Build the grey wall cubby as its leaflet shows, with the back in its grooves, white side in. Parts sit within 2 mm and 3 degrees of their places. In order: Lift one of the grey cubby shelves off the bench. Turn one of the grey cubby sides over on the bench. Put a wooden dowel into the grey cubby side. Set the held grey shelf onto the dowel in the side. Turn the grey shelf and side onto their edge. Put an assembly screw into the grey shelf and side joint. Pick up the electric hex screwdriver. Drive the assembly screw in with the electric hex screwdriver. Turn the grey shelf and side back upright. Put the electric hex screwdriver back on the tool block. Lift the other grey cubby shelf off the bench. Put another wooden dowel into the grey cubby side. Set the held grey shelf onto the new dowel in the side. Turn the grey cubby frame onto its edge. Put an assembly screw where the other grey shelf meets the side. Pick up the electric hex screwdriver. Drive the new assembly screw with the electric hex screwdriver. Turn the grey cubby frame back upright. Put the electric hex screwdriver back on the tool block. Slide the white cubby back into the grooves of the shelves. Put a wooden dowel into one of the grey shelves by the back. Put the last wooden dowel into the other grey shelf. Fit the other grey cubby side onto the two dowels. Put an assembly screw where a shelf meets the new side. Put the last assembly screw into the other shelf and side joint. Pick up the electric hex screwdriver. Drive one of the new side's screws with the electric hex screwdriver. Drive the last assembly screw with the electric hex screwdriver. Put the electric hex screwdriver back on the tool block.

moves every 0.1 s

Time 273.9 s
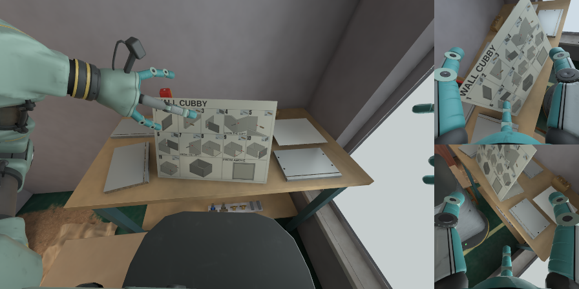C545 R596542290437561548575532558142t500418647i571541647m429541647e644570235 L472543329562558553571487431142t500582647i571459647m429459647e383554297 E501545

R499499499 L499499499
Lt500502499i502499499m498499499
Lt500510495i509495495m491495495
Lt500519488i517490489m483490489
Lt500523483i521488484m479488484
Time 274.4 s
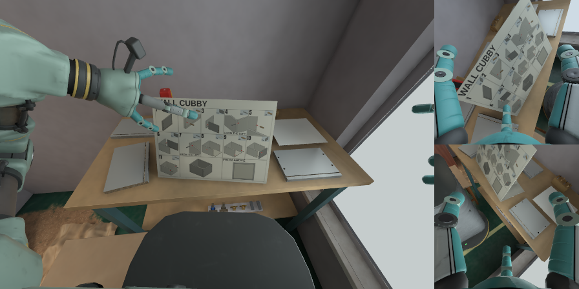C545 R596542290437561547575532558142t500418647i571541647m429541647e644570235 L472543329562558553571487431142t500595639i582453640m418453640e383554297 E501545

Lt500519485i517490486m483490486
hold
Lt500504496
hold
Lt500499500i499500500m501500500
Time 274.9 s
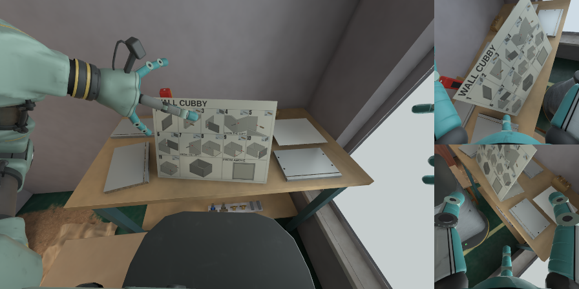C545 R596542290437561547575532558142t500418647i571541647m429541647e644570235 L472543329562558553571487431142t500609627i595445629m405445629e383554297 E501545

L497501497502501502500t500495504i495503503m505503503
L493503495505501504500t500495504i495503504m505503504
L483508492507503509500t500495504
L471512489509505515500t500496502i495503504m505503504
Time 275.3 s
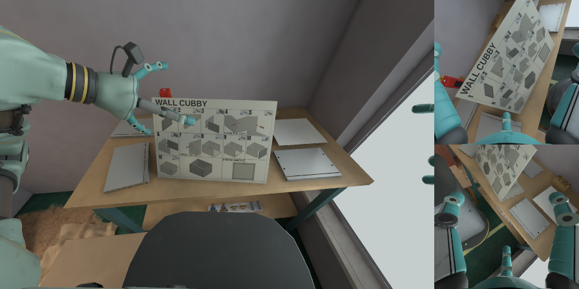C545 R596542290437561547575532558142t500418647i571541647m429541647e644570235 L470544328560558555570494429142t500604631i590448633m410448633e381554295 E501545

L458514487506506520500t500498501i499500500m501500500
L448515487501507522500
L443513489494506523500i502499498m498499498
L440512491489506522500
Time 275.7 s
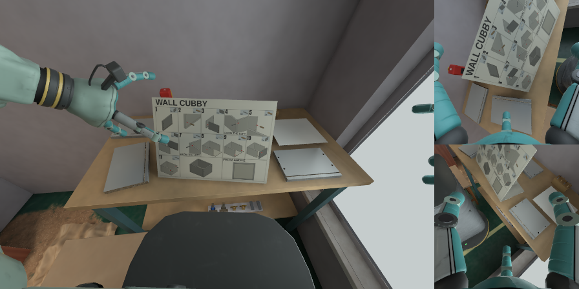C545 R596542290437561547575532558142t500418647i571541647m429541647e644570236 L455549325549570552565510425142t500603632i588449633m412449633e372551284 E501545

L440512492485505521500
L441513492483505520500
L442516492482505520500
L444520493482505521500
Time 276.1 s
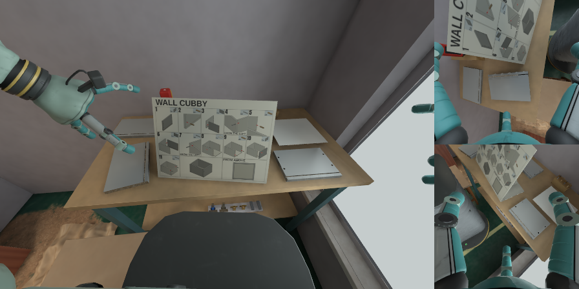C545 R596542290437561547575532558142t500418647i571541647m429541647e644570235 L437554322535586536559510420142t500602632i589449633m411449633e366545275 E501545

L447527494483505521500
L451536497483506520500
L456545500483507519500
L463555503483509517500
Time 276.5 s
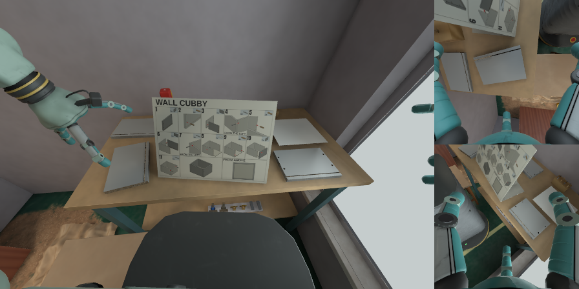C545 R596542290437561547575532558142t500418647i571541647m429541647e644570236 L422565321518597518551506414142t500602632i589449633m411449633e364543271 E501545

L470562508483511514500
L478567512483512511500
L485569515482513507500
L490568517482514504500
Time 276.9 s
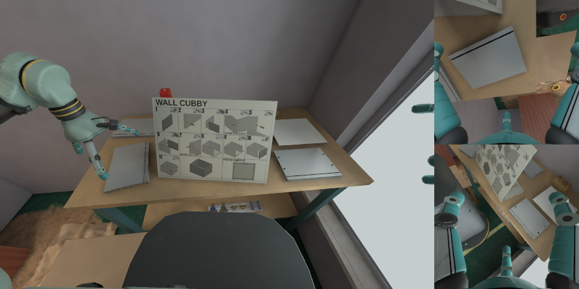C545 R596542290437561547575532558142t500418647i571541647m429541647e644570235 L415586324508600498540495408142t500602632i589449633m411449633e365546273 E501545

L494559516484513502500
L496547514487511501500
L498530509492507501500
L499516505
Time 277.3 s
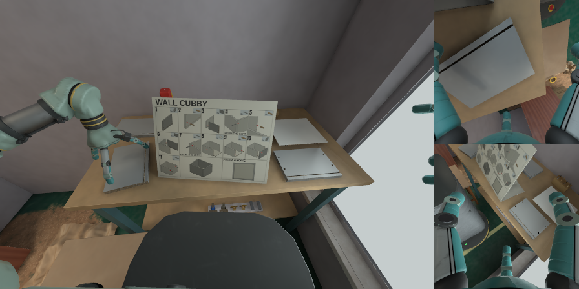C545 R596542289437561547575532558142t500418647i571541647m429541647e644570235 L413600328506598483530482406142t500602632i589449633m411449633e369550280 E501545

hold
hold
L500500499500500500500
hold
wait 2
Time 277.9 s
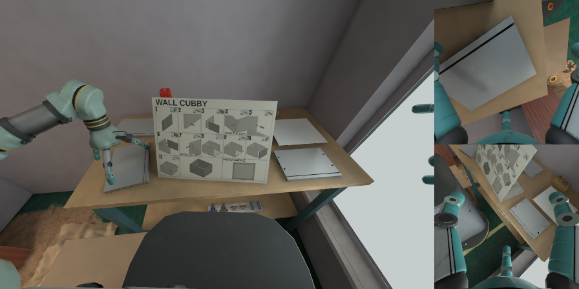C545 R596542290437561547575532558142t500418647i571541647m429541647e644570235 L413601328505598483529482406142t500602632i589449633m411449633e370551281 E501545

hold
L500497498
hold
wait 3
L499506499
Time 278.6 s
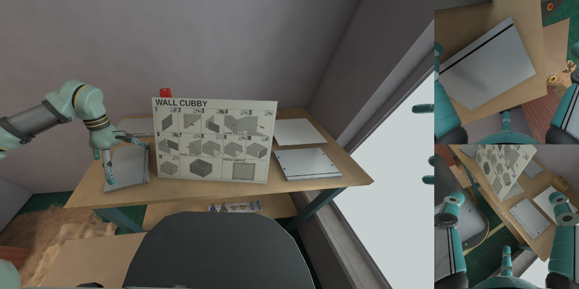C545 R596542290437561547575532558142t500418647i571541647m429541647e644570235 L413601328505598483529482406142t500602632i589449633m411449633e370551281 E501545

L499513499
L499524499e501516500
L499531499
L499532500
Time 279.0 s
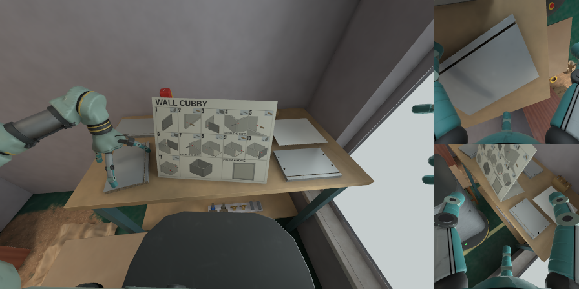C545 R596542290437561547575532558142t500418647i571541647m429541647e644570235 L413606328505598483529482406142t500602632i589449633m411449633e370554281 E501545

L499529500
L500523500
L500517499
hold
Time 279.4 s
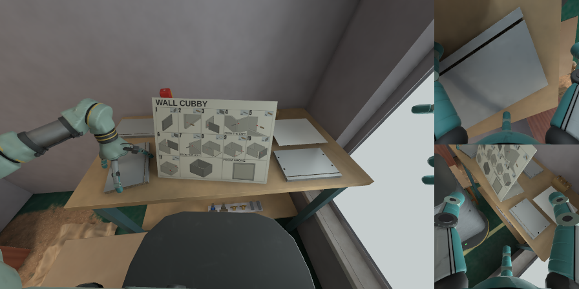C545 R596542290437561547575532558142t500418647i571541647m429541647e644570235 L413614328505598482529482406142t500602632i589449633m411449633e370558281 E501545

hold
hold
hold
hold
Lt500494506i492504506m508504506
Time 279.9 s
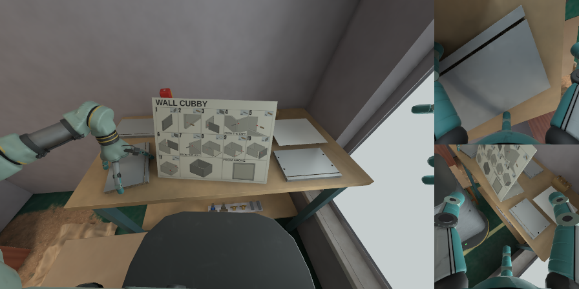C545 R596542290437561547575532558142t500418647i571541647m429541647e644570235 L413616328505598483529482406142t500602632i589449633m411449633e370559280 E501545

Lt500490509i489506509m511506509
Lt500489508
Lt500487508i489507508m511507508
Lt500490506i497502502m503502502
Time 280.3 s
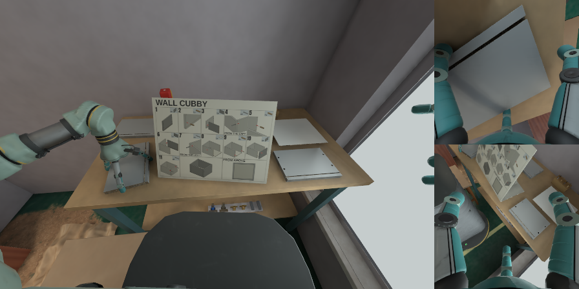C545 R596542290437561547575532558142t500418647i571541647m429541647e644570235 L413616329505598483529482406142t500589642i582454640m418454640e370559280 E501545

Lt500498501i491505505m509505505
Lt500494502i481509508m519509508
Lt500487503i471515510m529515510
Lt500485504i469516510m531515510
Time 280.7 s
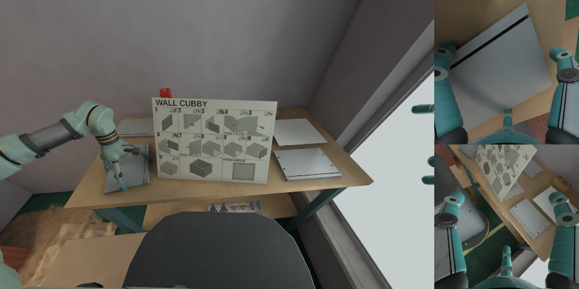C545 R596542290437561547575532558142t500418647i571541647m429541647e644570235 L413616328505598483529482406142t500578646i581459641m419460641e370559280 E501545

Lt500489503m531513510
Li470510509
hold
Lt500499500
hold
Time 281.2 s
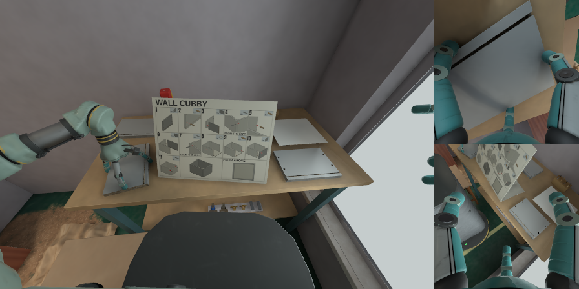C545 R596542290437561547575532558142t500418647i571541647m429541647e644570235 L413616328505598483529482406142t500570648i581463641m419463642e370559280 E501545

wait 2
R495503501503499500500t500504500i497498500m503498500 L500498499
R489509504507498499500t500512500i490494500m510494500 L500495499
R477517511513495498500i490494500m510494500 L500485499
R466521518517492496500t500510500i491495500m509495500 L499473499
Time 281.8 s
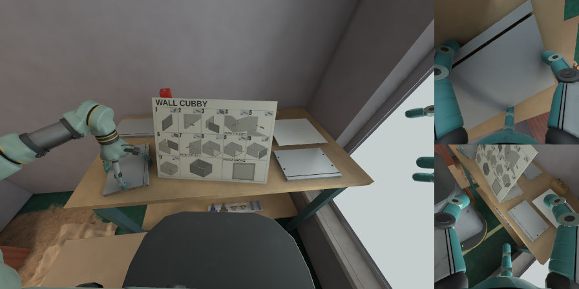C545 R594544291436559550574528561128t500428647i562536647m438536647e643573236 L413615328505598482529482406142t500570648i581464642m420464642e370558281 E501545

R457520525520488494500t500507499i491495499m509495499 L498458498503497499500
R451515528521485493500t500506500i491495500m509495500 L497449496507494499500t500497501i468509508m532509508
R448507529520483491500t500505500i491495500m509495500 L495444494512488498500t500512499i509491499m490491498
R450501527518483491500t500506500i490494500m510494500e498492528 L494445493514484497500i517489497
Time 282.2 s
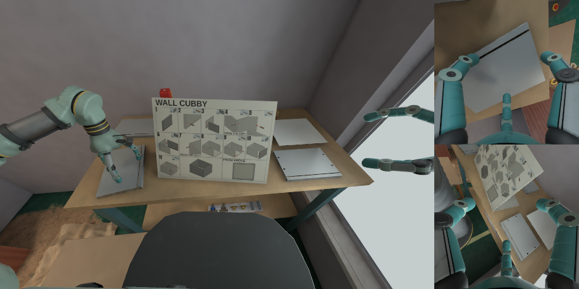C545 R580550299433553552566510574107t500436647i552530647m448530647e640580242 L413602328506599488534487407112t500571649i553470651m447470651e368553278 E501545

R464498519512487493500t500507500i490494500m510494500 L495460493511487498500t500511498m482489496
R480498510t500508500i490494500m510494500 L497477495507491498500i507496497
R493498503503497499500t500508500i490494500m510494500
R499499500t500508500i490494500m510494500
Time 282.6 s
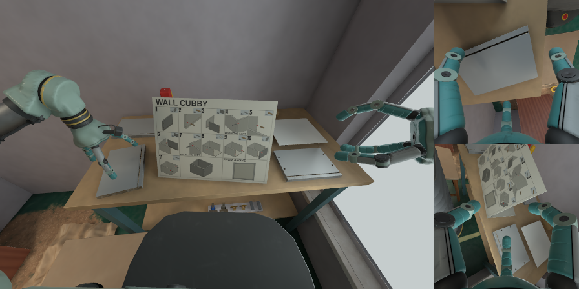C545 R572549304431553550558498582084t500445647i541524647m459524647e640576248 L412592327509600499544495410142t500582647i570459647m430459647e365550273 E501545

Rt500508500i490494500m510494500 L500498499500500500500
Rt500508500i490495500m510495500
Rt500512500i495497500m505497500
Rt500512500i496498500m504498500
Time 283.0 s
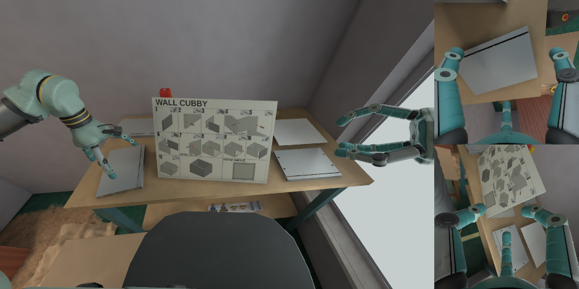C545 R571549304431552550558498582060t500455647i530518647m470518647e640577248 L412592327509600499544495410142t500582647i571459647m429459647e365550273 E501545

Rt500512500
Rt500508498i486492496m514492496
Rt500503500i499500500m501500500 Lt500504498i503498498m496498498
Rt500501500 L500501498499501500500t500512492i511494492m489493492
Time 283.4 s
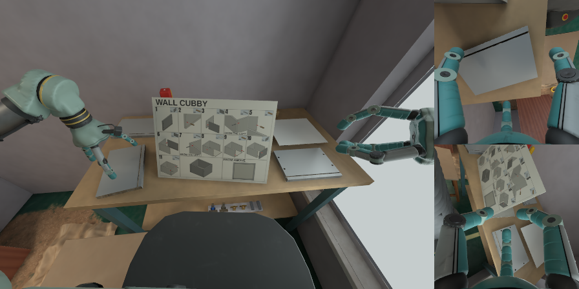C545 R571549304431552550558498582040t500467646i523513645m478513645e640577248 L412592327509600499544495410142t500582646i571459646m429459647e365550273 E501545

L499504497497503501500t500520486i518490487m482489486
L497510495494507501500t500517488i516491488m484491488
L496515494492510502500
Ri501500500m499500500 L495519493490512502500
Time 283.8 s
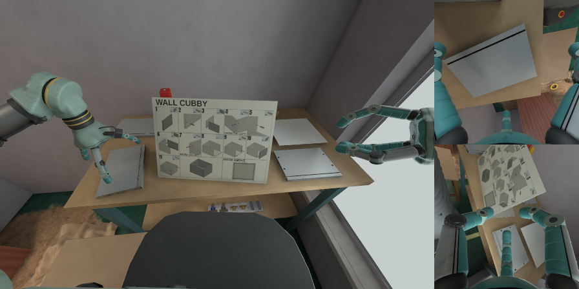C545 R572549304431552550558498582049t500467646i528517647m472517647e640577248 L411594326508600495541492409142t500601634i587450635m413450635e366550274 E501545

L495520493490512502500t500501499
L496517494492510501500
L497512494494508500500
hold
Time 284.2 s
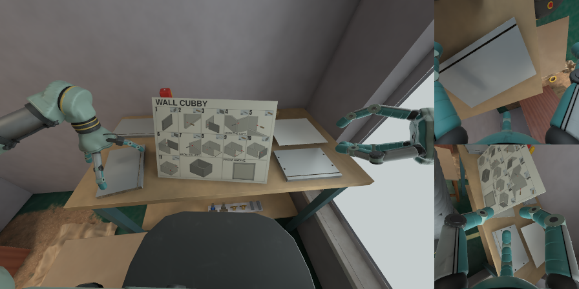C545 R572549304431552550558498582050t500467646i528517647m472517647e640577248 L410600324505599484529483406142t500603632i589449633m411449633e367551276 E501545

hold
hold
hold
L500506499
L500514499
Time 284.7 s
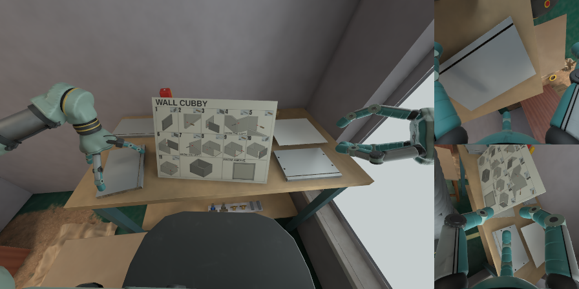C545 R572549304431552550558498582050t500467646i529517647m471517647e640577248 L409601323505598482527481405142t500603632i589449633m411449633e367551276 E501545

L500524499
L500530499
L500531499500500501500
L500528499
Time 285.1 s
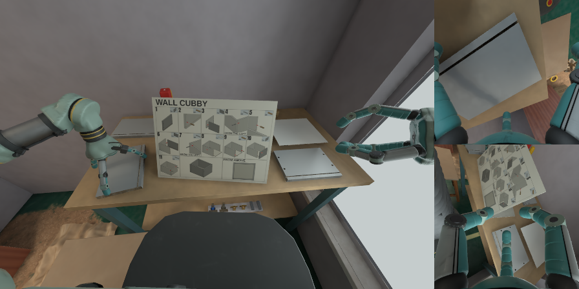C545 R572549304431552550558498582050t500467646i529517647m471517647e640577248 L409608323505598482527481406142t500603632i589449633m411449633e367555276 E501545

L500522500
L500517499
hold
L500505499
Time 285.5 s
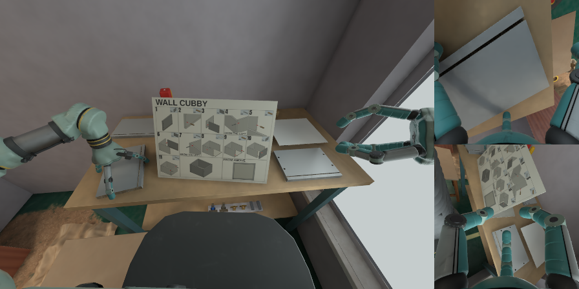C545 R572549304431552550558498582050t500467646i529517647m471517647e640577248 L409615323504598482527481406142t500603632i589449633m411449633e367557276 E501545

hold
hold
hold
Lt500496504i496502503m503501501
Lt500488509i489506508m510505507
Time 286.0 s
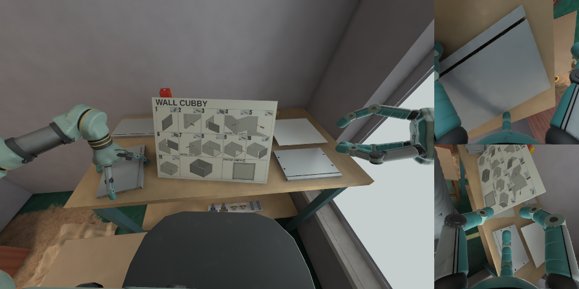C545 R572549304431552550558498582050t500467646i529517647m471517647e640577248 L409616323504598482527482406142t500602633i589449633m411449634e367557276 E501545

Lt500487509i489506508m510505507
Lt500487508i491505507m509506507
Lt500489507i501500500m499500500
Lt500498502i498501501m502501501
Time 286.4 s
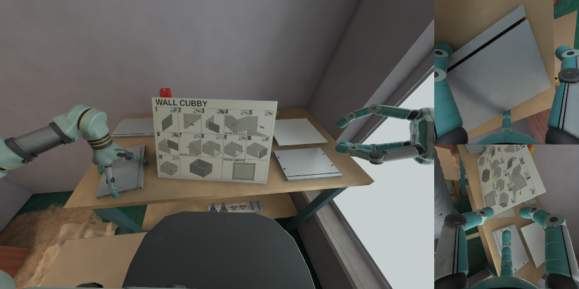C545 R572549304431552550558498582050t500467646i529517647m471517647e640577248 L409616324504598482527482406142t500587643i583453639m417453638e367557276 E501545

Lt500501499i492504504m509504504
Lt500495500i482510508m518510508
Lt500486504i472515511m528515511
Lt500485504i472515510m528515510
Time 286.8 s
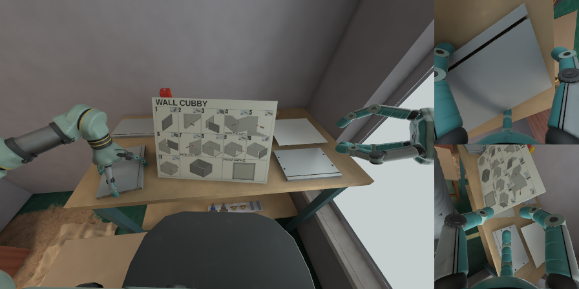C545 R571549304431552550558498582050t500467646i529517647m471517647e640577248 L409616324504598482527482406142t500581645i581458640m419457639e367557276 E501545

Lt500490503i472512509m528512510
Lt500495501
Lm528508509
hold
hold
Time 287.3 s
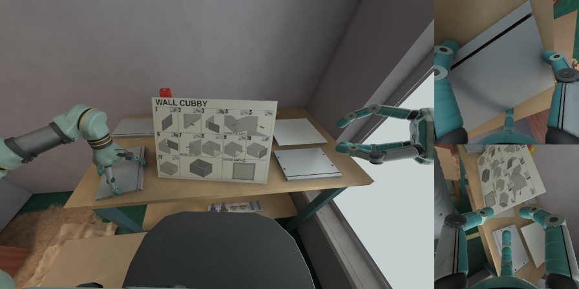C545 R571549304431552550558498582050t500467646i529517647m471517647e640577248 L409616324504598482527482405142t500571648i580463641m419462641e367557276 E501545

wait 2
R495496500503499499500 L500498499
R490492503506498498500 L500495499
R481485507511495495500 L500485499
R473480512515493493500 L499474499501499499500
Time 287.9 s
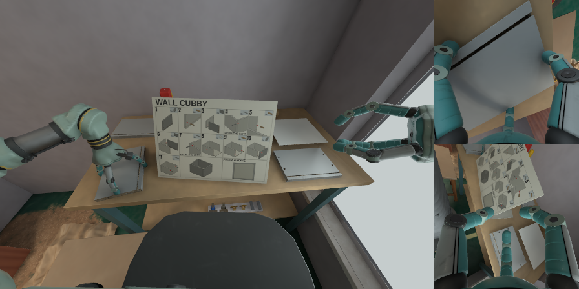C545 R569548305431551551556493582050t500467646i529517647m471517647e640575249 L409615323504598482527481406142t500571648i580463641m419463641e367557276 E501545

R465476515518490491500e499470531 L497460501503497498500
R461474517519488490500e494470541 L494451501505493497500t500497501i471508508m529507508
R457473519518487489500e487470553 L489447504509487494500t500511499i507492500m493492500
R459474518516487490500e482474555 L487449505511483493500i515490498
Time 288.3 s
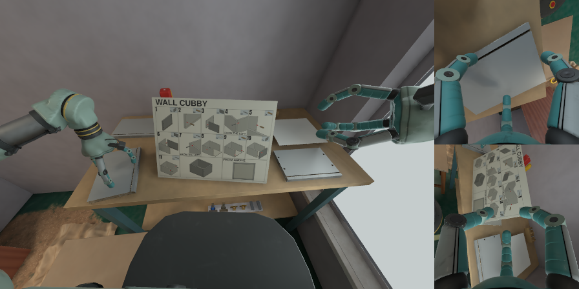C545 R559541310430548553545473585050t500467646i529517647m471517647e639566260 L408603324507599486532485406117t500571648i555469650m444468650e366552274 E501545

R470481512511491493500 L489464504t500511498m485491497
L493480502505491497500
L498491500
L500496499
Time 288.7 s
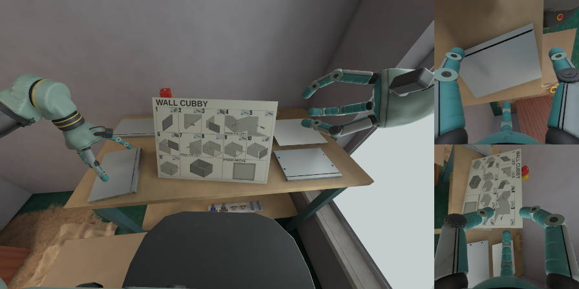C545 R551537314429548552537462585050t500467646i529517647m471517647e636562270 L406594326513599495542490410142t500582647i570459647m430459647e364550269 E501545

hold
hold
L501501498499502501500t500504498i504498498m497498498
L501503497497504502500t500512492i511494492m489494492
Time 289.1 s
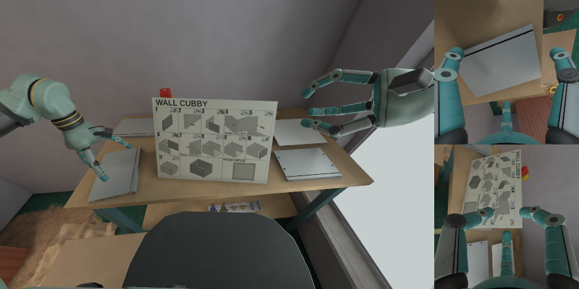C545 R551537314429548552536462585050t500467646i529517647m471517647e636562270 L406594326513599495542490410142t500584646i572458646m428458646e363550269 E501545

L502508493495507503500t500520487i518490487m482490487
L502513488494510504500t500517488i516491488m484491488
L500516485493512504500
L499516483493513504500
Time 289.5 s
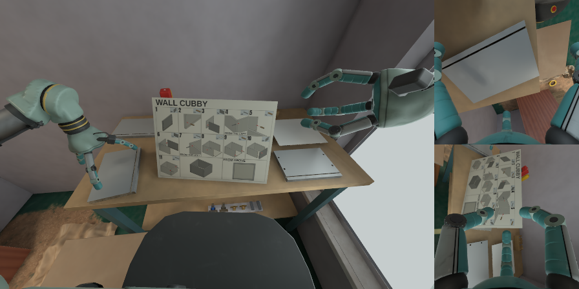C545 R551537314429548552536462585050t500467646i529517647m471517647e636562270 L406598322508599488534485407142t500603633i588449634m412449634e364550270 E501545

L498512485494511503500
L499507489496508502500
L499504493498505501500
hold
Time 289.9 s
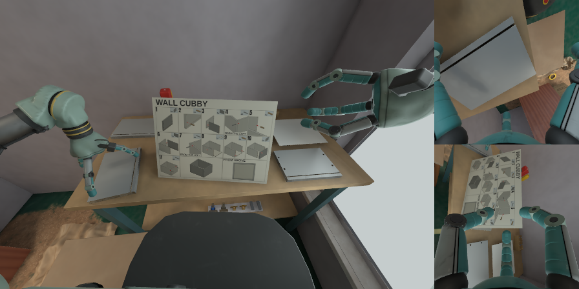C545 R551537314429548552536462585050t500467646i529517647m471517647e636562270 L405601319505598483526482405142t500603632i589448633m411448633e364550271 E501545

hold
hold
hold
L500505499
L500512499
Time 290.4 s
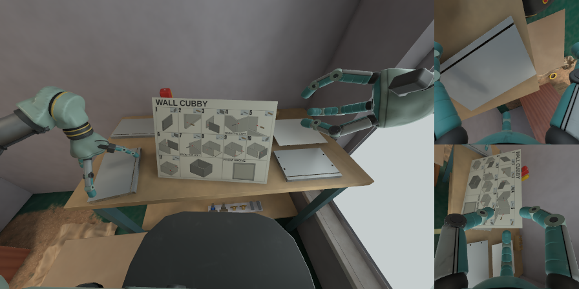C545 R551537314429548552536462585050t500467646i529517647m471517647e636562270 L405602319505598483525482405142t500603632i589448633m411448633e364550271 E501545

L500523499
L500529499
L500531499
L500528499
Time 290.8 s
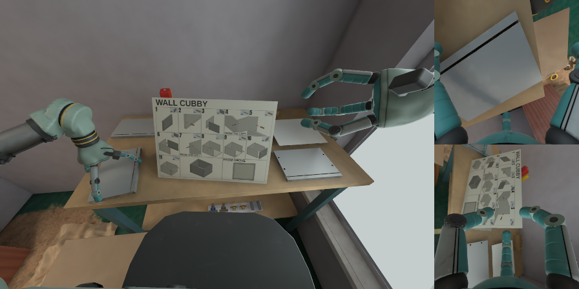C545 R551537314429548552536462585050t500467646i529517647m471517647e636562270 L405610319505598482525482405142t500603632i589448633m411448633e364554270 E501545

L500522499
L500517499
hold
hold
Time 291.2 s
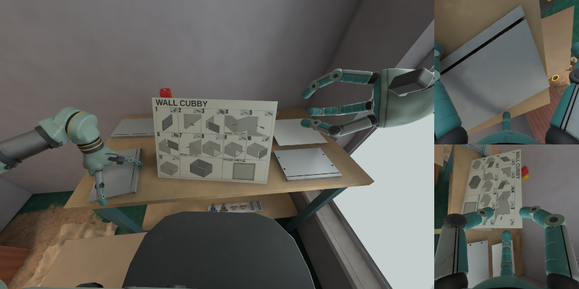C545 R551537314429548552536462585050t500467646i529517647m471517647e636562270 L405615319505598482525482405142t500603632i589448633m411448633e364556270 E501545

hold
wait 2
Lt500490508i493504505m507504506
Lt500487510i490506507m510506508
Lt500487509i491505507
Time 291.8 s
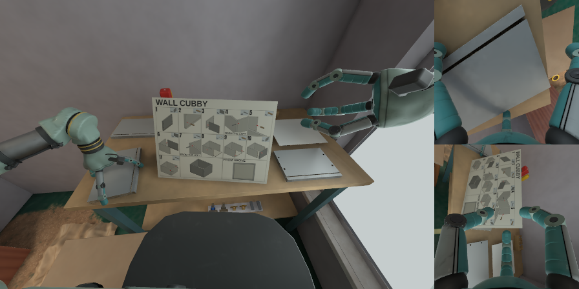C545 R551537314429548552536462585050t500467646i529517647m471517647e636562270 L405616319505598483525482405142t500599636i587450635m413450635e364556270 E501545

Lt500487508i490506507m509505506
Lt500500499i497502502m505503503
Lt500496501i489506505m513507506
Lt500491502i479511508m523512509
